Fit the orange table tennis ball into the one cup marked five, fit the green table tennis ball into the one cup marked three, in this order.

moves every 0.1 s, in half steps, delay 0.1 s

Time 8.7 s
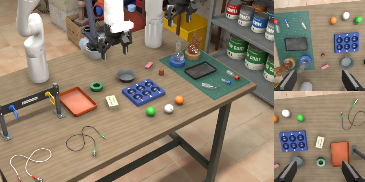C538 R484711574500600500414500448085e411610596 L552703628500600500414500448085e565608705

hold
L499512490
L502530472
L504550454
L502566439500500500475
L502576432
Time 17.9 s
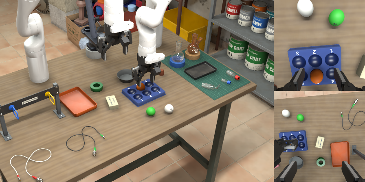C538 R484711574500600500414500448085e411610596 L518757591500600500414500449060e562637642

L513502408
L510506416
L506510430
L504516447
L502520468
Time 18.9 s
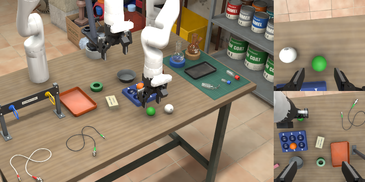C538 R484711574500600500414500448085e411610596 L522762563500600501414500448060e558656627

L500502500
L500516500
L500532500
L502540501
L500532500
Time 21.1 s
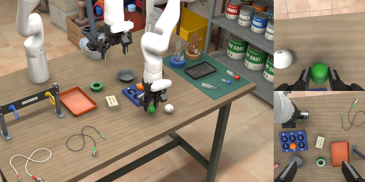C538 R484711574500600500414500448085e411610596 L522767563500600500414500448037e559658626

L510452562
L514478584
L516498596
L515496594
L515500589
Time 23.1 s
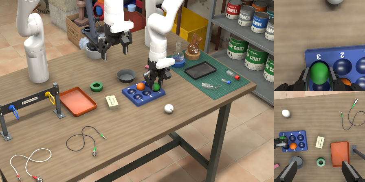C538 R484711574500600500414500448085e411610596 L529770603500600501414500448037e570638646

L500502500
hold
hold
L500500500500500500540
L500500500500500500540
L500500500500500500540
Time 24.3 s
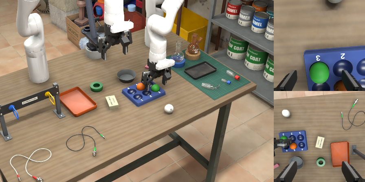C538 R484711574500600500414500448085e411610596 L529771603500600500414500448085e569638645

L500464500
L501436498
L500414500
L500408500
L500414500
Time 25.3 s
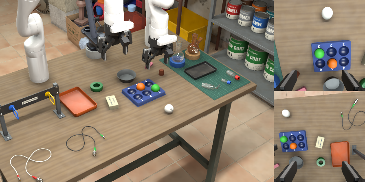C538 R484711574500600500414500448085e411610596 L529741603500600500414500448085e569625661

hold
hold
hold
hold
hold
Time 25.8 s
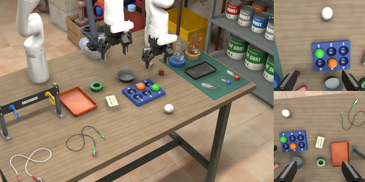C538 R484711574500600500414500448085e411610596 L529741603500600500414500448085e569625661

hold
hold
hold
hold
hold
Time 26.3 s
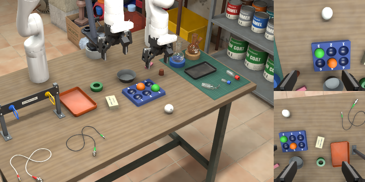C538 R484711574500600500414500448085e411610596 L529741603500600500414500448085e569625661

done
